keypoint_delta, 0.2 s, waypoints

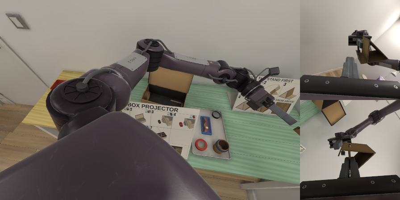R 462 321 90, -47 -1 88, -66 -66 -36, 2. L 438 366 184, 46 2 -89, -70 -60 -38, 0. Base. Head 54 54. Camera 1499, 0 81 59, 100 0 0

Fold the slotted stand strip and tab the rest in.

R503530500504495501510501505 L489506504488485489535540524 B500500500 E500500
